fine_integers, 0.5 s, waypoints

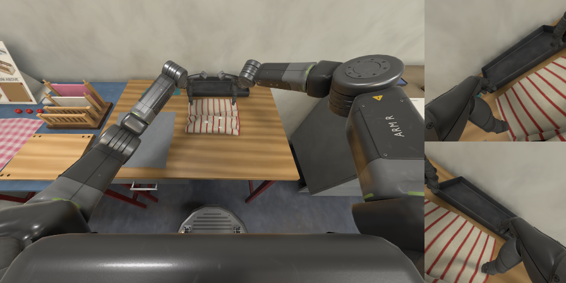R 680 -106 870, 3 8 -100, 100 0 3, 84, tips 15 -1 125, 21 97 126, 4 99 125, -13 99 122, -28 99 105. L 679 104 870, 3 -8 -100, -100 0 -3, 80, tips 15 -1 125, 21 -93 126, 4 -98 126, -12 -99 122, -28 -100 105. Base. Head 0 54. Camera 91 0 1358, 54 0 -84, 0 -100 0
67995,-10601,87011,-21920,-21984,-1224,8390,1523,-57,12476,2110,9740,12559,410,9926,12534,-1251,9899,12169,-2764,9926,10501,67884,10366,86975,21980,-21914,1218,8000,1483,-77,12464,2113,-9307,12596,380,-9847,12564,-1247,-9935,12169,-2771,-9980,10477,0,0,0,-2,9487

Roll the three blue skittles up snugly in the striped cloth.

68934,-10578,86114,-21786,-22021,-1270,5339,1518,787,12471,2106,8021,12552,413,7958,12533,-1248,8021,12169,-2776,8197,10951,68445,10344,86045,21984,-21917,1228,4811,1479,-1570,12448,2111,-8010,12574,383,-7667,12560,-1243,-7656,12168,-2749,-7874,10897,-18,-1,2,161,9474
